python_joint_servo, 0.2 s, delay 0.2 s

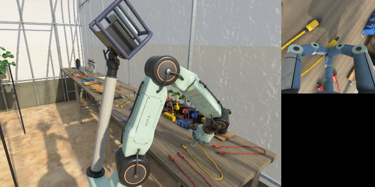R joints 16 0 123 48 56 -62, 391 45 38, 14 55 -82, 94 17 28, 2, tips 0 -10 132, 7 4 130, -8 6 133. Torso joints 68. Base. Camera -275 -479 561, 50 81 -30, 85 -52 -1
arm.servo_j([0.272, 0.001, 2.139, 0.843, 0.983, -1.083])
arm.gripper.move(0.002)
arm.move_thumb(0.000, -0.010, 0.132)
arm.move_index(0.007, 0.004, 0.130)
arm.move_middle(-0.008, 0.006, 0.133)
torso.move(0.068)
base.move(0.000, 0.000, 0.000)

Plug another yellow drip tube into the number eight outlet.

arm.servo_j([0.186, -0.060, 2.143, 0.774, 0.922, -0.998])
arm.gripper.move(0.000)
arm.move_thumb(0.000, 0.000, 0.126)
arm.move_index(-0.003, -0.002, 0.124)
arm.move_middle(0.005, -0.003, 0.122)
